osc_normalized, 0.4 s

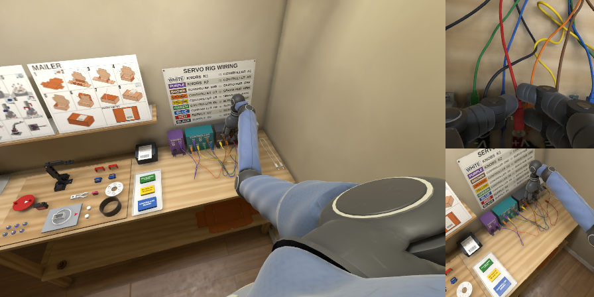R 869 -613 102, 3 10 -99, 33 94 11, 0, tips 0 -13 176, 15 5 177, -15 14 177. Base. Head -34 45. Camera 124 -53 943, 59 -39 -71, -55 -83 0

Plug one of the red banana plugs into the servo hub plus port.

[0.039, -0.010, 0.004, 0.000, 0.000, 0.000, 1.00, 0.000, 0.000, 0.000, 0.000, 0.000, 0.000, 0.000, -0.001, -0.006, 0.000, 0.000, 0.000, 0.000, 0.000]
